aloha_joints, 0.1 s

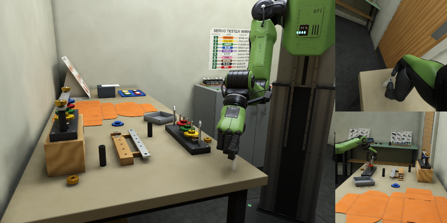R joints 22 -4 88 -71 -6, 611 -117 35, 5 0 -100, 99 10 5, 10, tips 17 29 107, 18 65 108, 6 43 74, -10 40 66. Torso joints 715. Base. Camera 1215 44 312, -83 -50 -24, -52 86 0
[0.381, -0.070, 1.541, -1.231, -0.101, 0.11, 0.017, 0.029, 0.107, 0.018, 0.065, 0.108, 0.006, 0.043, 0.074, -0.010, 0.040, 0.066, 0.715, 0.000, 0.000, 0.000]

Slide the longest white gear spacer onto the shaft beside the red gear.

[0.374, -0.070, 1.524, -1.207, -0.101, 0.11, 0.017, 0.028, 0.107, 0.017, 0.065, 0.108, 0.006, 0.043, 0.075, -0.010, 0.040, 0.066, 0.715, 0.000, 0.000, 0.000]
